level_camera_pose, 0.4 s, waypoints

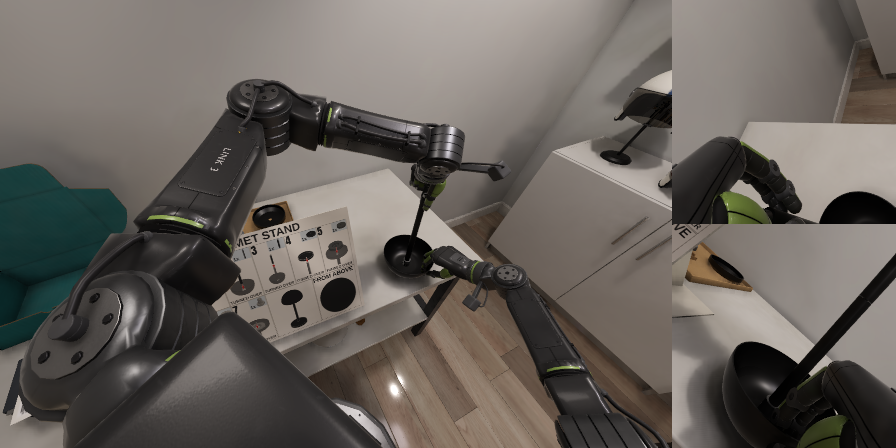R 275 622 398, -23 93 29, -57 -37 74, 0, tips 15 38 124, 24 51 124, 6 53 126, -10 43 56, -22 41 51. L 226 403 455, 0 100 0, -36 0 -93, 5, tips 18 -36 124, 23 -54 124, 7 -58 125, -10 -43 56, -22 -42 51. Base. Head 37 46. Camera 673, 0 73 69, 100 0 0
R569656350477593529443463574000t500500500i500500500m500500500r500500500l500500500 L557601364500600500464500407005t500500500i500500500m500500500r500500500l500500500 B500500500 E500500

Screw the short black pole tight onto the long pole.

Rt503511496i498493497m500495498 L556602364500600499409500457000t495493498m500506498
